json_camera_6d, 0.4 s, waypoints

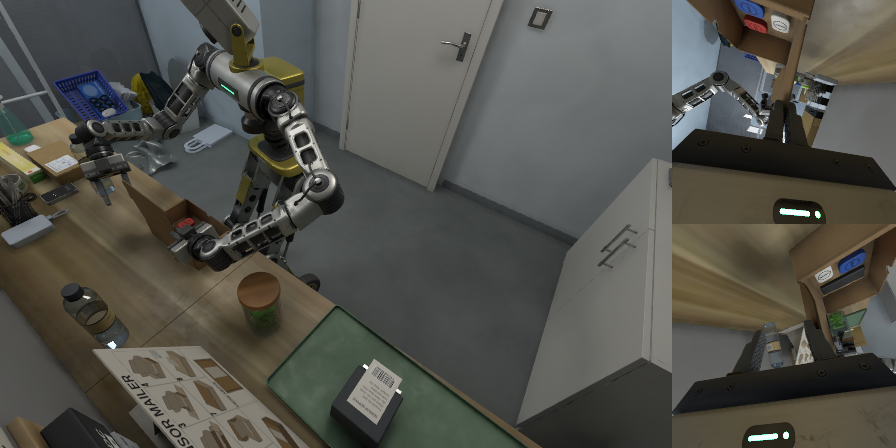R -651 -78 986, 36 93 7, 87 -36 34, 54. L -434 26 894, -75 -22 62, -61 60 -53, 5. Base. Camera 1602, 7 -69 -72
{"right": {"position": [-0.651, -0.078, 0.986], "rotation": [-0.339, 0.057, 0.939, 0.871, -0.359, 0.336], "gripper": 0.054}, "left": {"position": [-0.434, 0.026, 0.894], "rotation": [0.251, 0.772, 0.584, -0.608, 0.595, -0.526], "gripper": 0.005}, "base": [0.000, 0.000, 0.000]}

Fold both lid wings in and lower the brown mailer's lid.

{"right": {"position": [-0.615, -0.074, 0.983], "rotation": [-0.379, 0.233, 0.896, 0.753, -0.484, 0.445], "gripper": 0.059}, "left": {"position": [-0.435, 0.028, 0.892], "rotation": [0.256, 0.770, 0.584, -0.583, 0.605, -0.542], "gripper": 0.000}, "base": [0.000, 0.000, 0.000]}
